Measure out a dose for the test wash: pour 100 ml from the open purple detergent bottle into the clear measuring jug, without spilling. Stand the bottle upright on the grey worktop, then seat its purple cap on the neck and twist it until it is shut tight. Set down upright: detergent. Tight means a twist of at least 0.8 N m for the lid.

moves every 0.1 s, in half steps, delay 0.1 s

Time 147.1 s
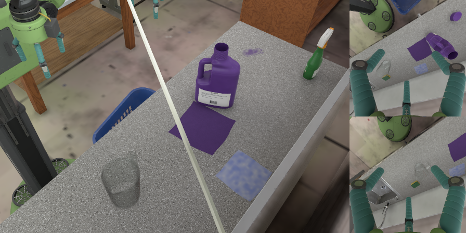C550 R415652420500600500564500577102e362610378 L481656489500600500564500577102e436620539

hold
R500502500 L500502500
R500510500e500510500 L500510500e500510500
R500520500e500520500 L500520500e500520500
R500534500e500534500 L500534500e500534500
R500544500e500544500 L500544500e500544500
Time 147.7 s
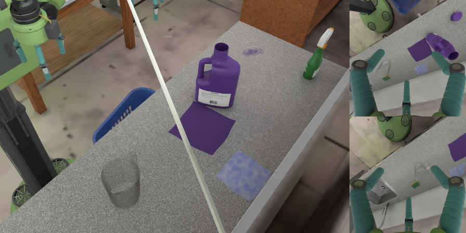C550 R415654420500600500564500577102e362611378 L481658489500600500564500577102e436621539

R500556500e501554497 L502556499e501554502
R500566500e500558496 L502566499e502560504
R500564500e501558497 L500564500e501560502
R500562500e501558497 L500562500e501560502
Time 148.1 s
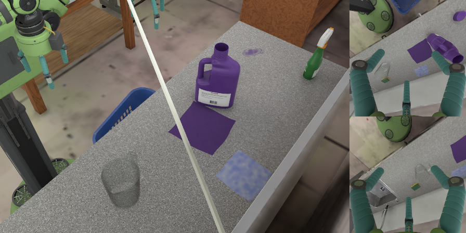C550 R415663420500600500564500577102e362619377 L481667489500600500564500577102e437629539

R500558500e500558500 L500558500e501558502
R500558500e500558500 L500558500e500558500
R500558500e500558500 L500558500e500558500
R500556500e500556500 L500556500e500556500
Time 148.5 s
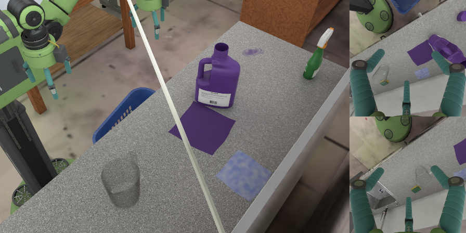C550 R415673420500600500564500577102e362628377 L481676489500600500564500577102e437639539

R500552500e500554500 L500554500e500554500
R500550500e500552500 L500552500e500552500
R500550500e500552500 L498550501e500552500
R500552500e501552502 L498550501e500552500
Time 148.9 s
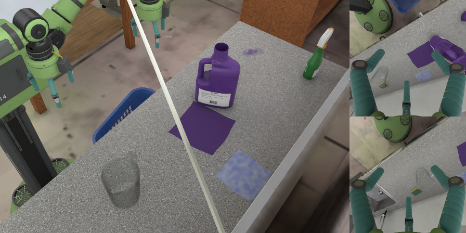C550 R415681420500600500564500577102e362637377 L481685489500600500564500577102e437647539

R500554500e500554500 L500554500e500554500
R500554500e500554500 L500554500e499554498
R500556500e500556500 L500556500e500554500
R500556500e500556500 L500556500e500554500
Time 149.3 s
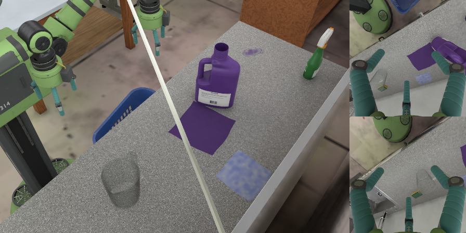C550 R415690420500600500564500577102e362645377 L481694489500600500564500577102e437656539

R500556500e500556500 L500556500e500556500
R500554500e500556500 L500554500e500556500
R500556500e500556500 L500556500e500556500
R500554500e500556500 L500556500e500556500
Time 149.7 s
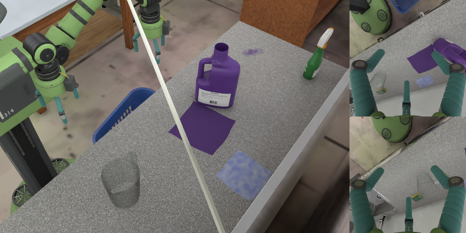C550 R415700420500600500564500577102e362656377 L481703489500600500564500577102e437667539

R500556500e500556500 L500556500e500556500
R500554500e498554501 L500554500e499554498
R500552500e499554503 L500552500e499554498
R500548500e499554503 L500548500e498552496
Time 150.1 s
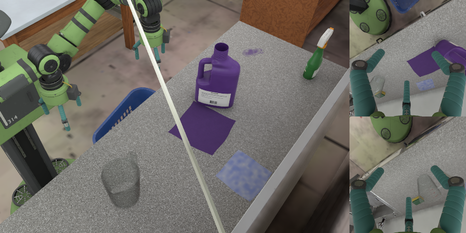C550 R415708420500600500564500577102e362663377 L481711489500600500564500577102e437674539

R500540500e500548504 L500540500e498546496
R500528500e500536504 L500528500e498534496
R500516500
hold
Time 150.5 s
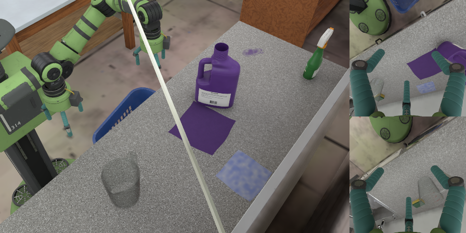C550 R415713420500600500564500577102e362671378 L481717489500600500564500577102e436681539

hold
hold
R501506493502496495500 L507490506492502497500
R501512482502490488500 L515474511484506494500
R500522465505482476500 L528446521469512489500
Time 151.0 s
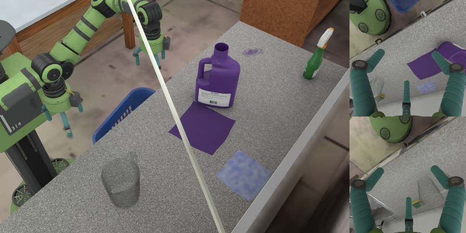C550 R416714420501600500563499578102e361672376 L481717490501600498564501577102e436683540

R499530452506476467500 L538420529458518483496
R500538439508470458500 L546402537448522479500
R501542430506464452500 L552396541442522475480
R501546426504462448500 L555408544438522472500
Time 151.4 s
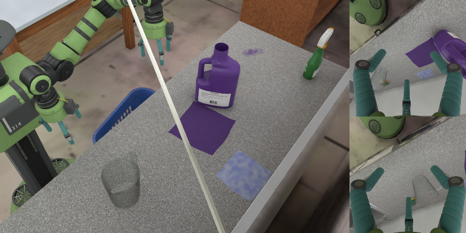C550 R416718413516599504553488584102e354676367 L486707493507598479570510570098e435686543

R500546424503462445500 L556428546439522469476
R501546426500464444500e390584414 L557458548440522467500
R501544426498466444500 L557486548440520465485
R499542431495470448500 L557506548441518464500
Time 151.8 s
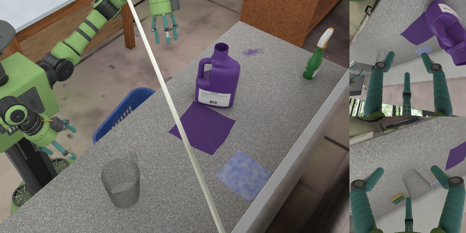C550 R416726400546588513525473593102e334691348 L496693501518580443582520553062e436696549

R499538435494472450500 L557522548441516464500
R500532448494478459500 L557544548442514461500
R499522461496484469500 L556568546442512461500
R499514477 L555596544444510461500e532684473
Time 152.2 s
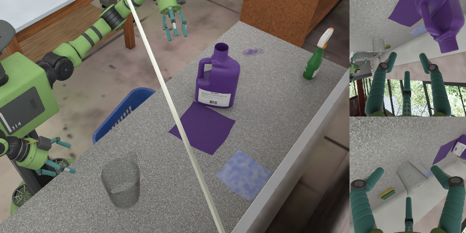C550 R416732391563575519505471596102e323702342 L504696508524557421590518541056e439711553

R502506488499496492500 L555618544445508462500
L553630543448506463500
L546628542450506465500
L536606535461504469500
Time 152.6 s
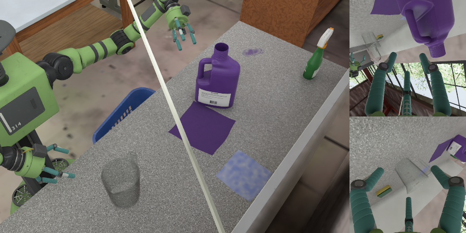C550 R416733388568570521499472596102e318706341 L513712516529524407595509531056e443739548

L525580524471502478500
L514546513
L507522506493500494500
hold
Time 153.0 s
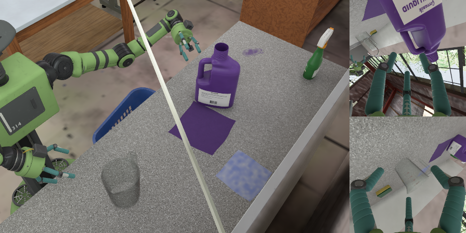C550 R416733388568570521499472596102e318706341 L518727520528501404596501528056e444750542

hold
L500502500500500500500
hold
L502500495
L505500485
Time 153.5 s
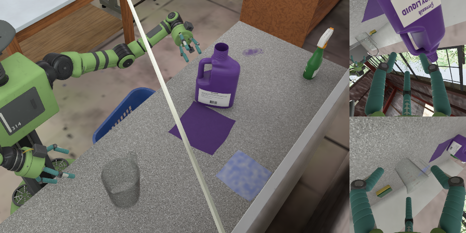C550 R416733388568570521499472596102e318706341 L518728521529500404596500529056e444750542

L509500466500502500500
L516502445
L521502431
L522502423
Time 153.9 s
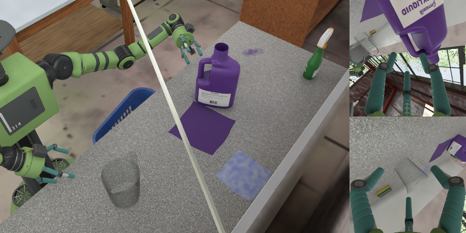C550 R416733388568570521499472596102e318706341 L519728516528500404596500528056e445751540

L522500423
L520500429
L519498438
L519500447
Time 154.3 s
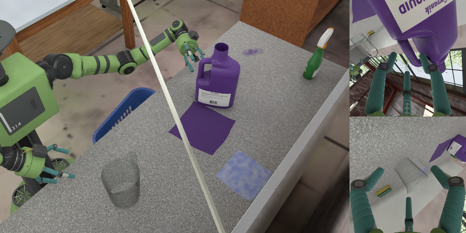C550 R416733388568570521499472596102e318706341 L523728504528500404596500528056e447754535

L515500459
L512500471
L508500484
hold
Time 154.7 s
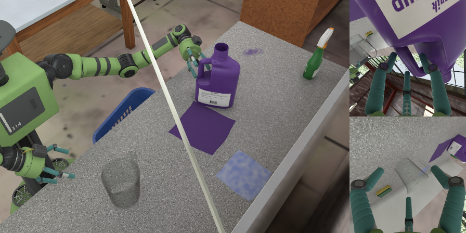C550 R416733388568570521499472596102e318706341 L525728497528500404596500528056e448755532

hold
hold
L500500500500500500460
L500500500500500500460
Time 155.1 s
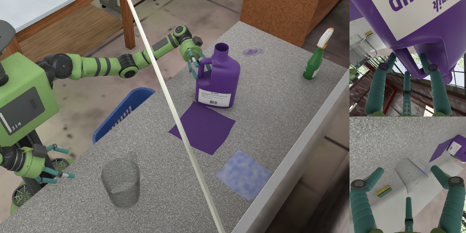C550 R416733388568570521499472596102e318706341 L526728496528500404596500528056e449755532

L500500500500500500460
L500500500500500500460
hold
hold
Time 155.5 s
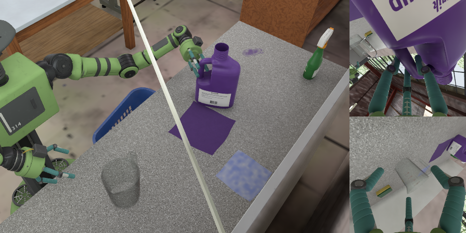C550 R416733388568570521499472596102e318706341 L526728496528500404596500528035e449755532

L500488500
L500468500
L500446500e508470510
R498500501 L498428501e511462511
L496434502e508466510
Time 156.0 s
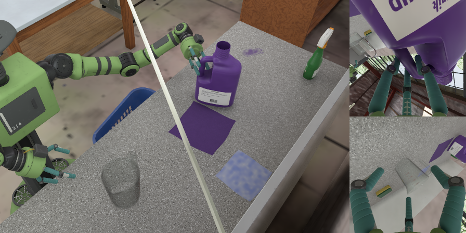C550 R417733388568570521499472596102e318706341 L527722496527501404596502528035e450752533

L494452502
hold
hold
hold
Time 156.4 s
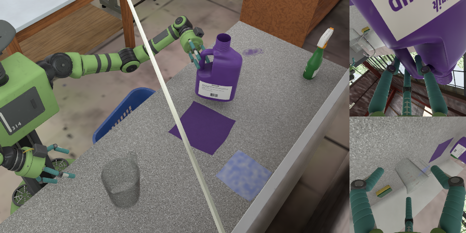C550 R416733388568570521499472596102e318706341 L526717496528501404596501528035e451749534

L497494499
L497496499498500494500
L497496499
L491496495498502496500
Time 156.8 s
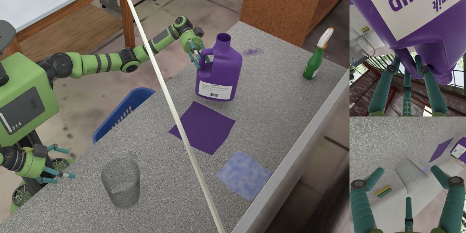C550 R416733388568570521499472596102e318706341 L526717496528500404596501528035e451749533

L477494488501504497500
L454492474502508499500
L426490458504514500500
L401486444504518500500
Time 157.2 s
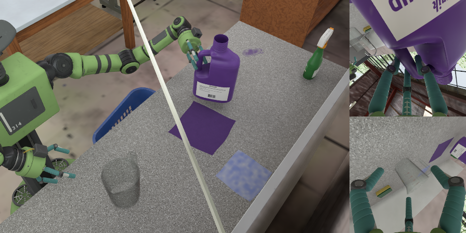C550 R416733388568570521499472596102e318706341 L522716494525501403597501525035e450750533

L383484434507522501500
L375484429508524503500
L371484426508526503500
L371484426506526504500
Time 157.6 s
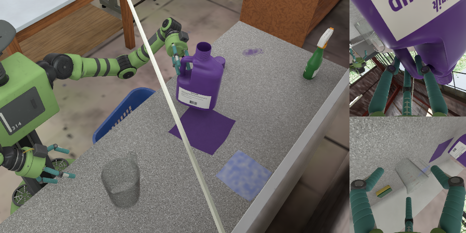C550 R416733388568570521499472596102e318706341 L505714483514506401599504515035e446758533

L371484426506526504500
L371484426507524506500
L370484424507524506500
L370484424507524506500
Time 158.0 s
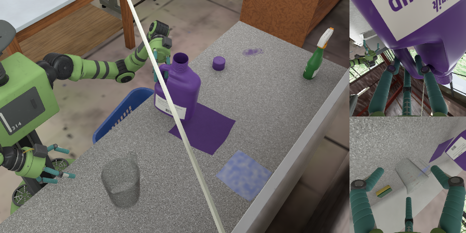C550 R416733388568570521499472596102e318706341 L485712471500511401600508501035e444763532

L372484424505526507500e498506496
L372486424505526507500e503500497
L373486425506524508500e507494495
L375486425506524508500
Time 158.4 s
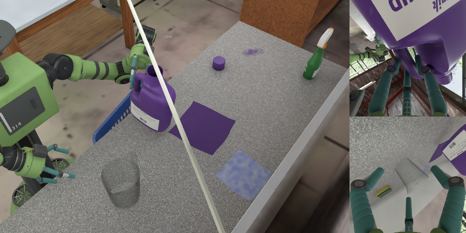C550 R416733388568570521499472596102e318706341 L464710459486514402598513488035e444764531

L374484423506524508500
L376484422506524508500
L376484422504524509500
L379484423505522511500
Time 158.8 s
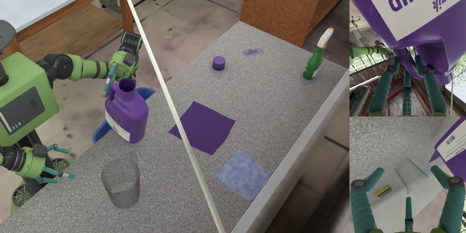C550 R416733388568570521499472596102e318706341 L444708446472517405595519476035e446762529

L384486425505522511500
L400486432510518513500
L425488440515514515500
L456490451522508517500
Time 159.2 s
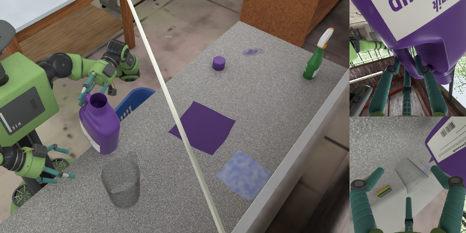C550 R416733388568570521499472596102e318706341 L425707433459519411589529465035e453753524

L486492461528504521500
L508492466532500524500
L517492469534498525500
L522492469534498525500
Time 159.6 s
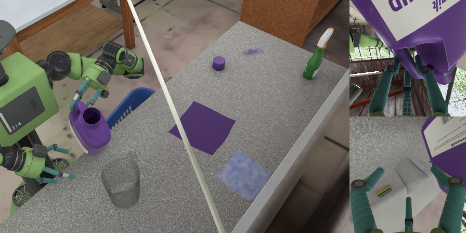C550 R416733388568570521499472596102e318706341 L423706428454528416584544469035e458746520

L523492467534498525500
L523492467535498526500
L523492467535498526500
L523494467535498526500
